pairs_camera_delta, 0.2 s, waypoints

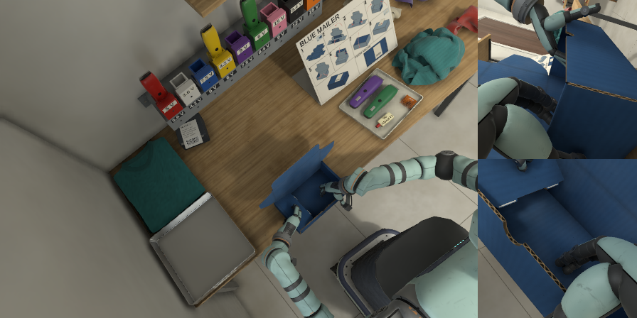R 346 150 1219, 23 63 74, -72 -41 57, 80, tips 13 -9 104, 18 84 105, 5 83 104. L 187 204 1200, 3 -26 97, -55 80 23, 45, tips 13 -11 104, 18 -69 105, 3 -68 105. Base. Camera 1268, -19 -34 -92

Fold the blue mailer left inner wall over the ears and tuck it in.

R: position x=+3 y=+3 z=+7 rotation rx=-1.2 ry=+1.2 rz=-0.3 grip=-1 thumb thumb_x=-1 thumb_y=+2 thumb_z=+0 index index_x=+0 index_y=+0 index_z=+0 middle middle_x=-1 middle_y=+0 middle_z=+2 | L: position x=-1 y=+2 z=+13 rotation rx=-3.0 ry=-8.6 rz=+6.2 grip=-9 thumb thumb_x=+0 thumb_y=-6 thumb_z=+0 index index_x=+0 index_y=+5 index_z=+0 middle middle_x=+0 middle_y=+2 middle_z=+0
